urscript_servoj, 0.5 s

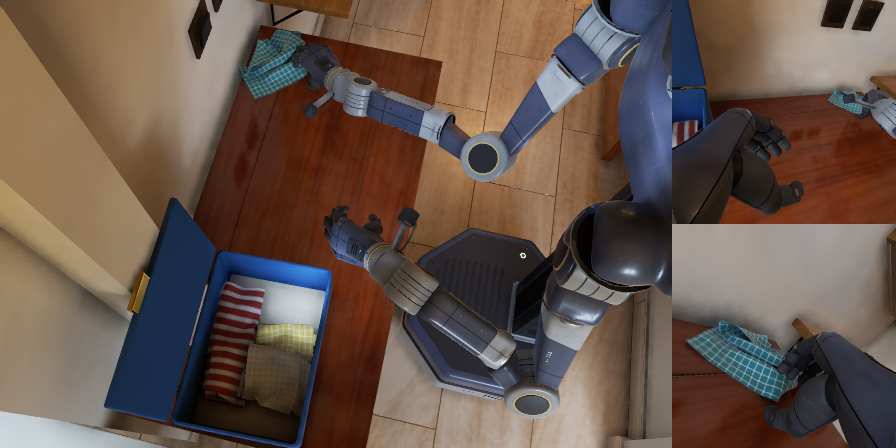R joints -44 45 79 62 -102 -26 65, 651 -277 41, 34 -31 -89, 66 -59 46, 40, tips 15 19 124, 21 74 125, 4 75 125, -12 75 122, -28 77 109. L joints 83 28 -83 118 57 -67 32, 440 119 190, 0 -71 -71, -100 0 1, 40, tips 15 -20 124, 21 -74 125, 4 -74 125, -12 -75 122, -28 -77 109. Torso joints 620. Base. Camera 401 558 1233, 7 -37 -93, -97 -23 2
servoj([-0.7690, 0.7840, 1.3836, 1.0774, -1.7834, -0.4454, 1.1323]) # right
rq_move(148) # right
set_thumb([0.015, 0.019, 0.124]) # right
set_index([0.021, 0.074, 0.125]) # right
set_middle([0.004, 0.075, 0.125]) # right
set_ring([-0.012, 0.075, 0.122]) # right
set_little([-0.028, 0.077, 0.109]) # right
servoj([1.4534, 0.4924, -1.4509, 2.0518, 0.9935, -1.1758, 0.5552]) # left
rq_move(149) # left
set_thumb([0.015, -0.020, 0.124]) # left
set_index([0.021, -0.074, 0.125]) # left
set_middle([0.004, -0.074, 0.125]) # left
set_ring([-0.012, -0.075, 0.122]) # left
set_little([-0.028, -0.077, 0.109]) # left
set_torso([0.620])
set_base([0.000, 0.000, 0.0000])

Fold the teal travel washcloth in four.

servoj([-0.7233, 0.7467, 1.3454, 1.0422, -1.7921, -0.3902, 1.1707]) # right
rq_move(149) # right
servoj([1.4511, 0.4949, -1.4490, 2.0526, 0.9955, -1.1779, 0.5553]) # left
set_thumb([0.015, -0.019, 0.124]) # left
set_base([0.000, 0.000, -0.0002])
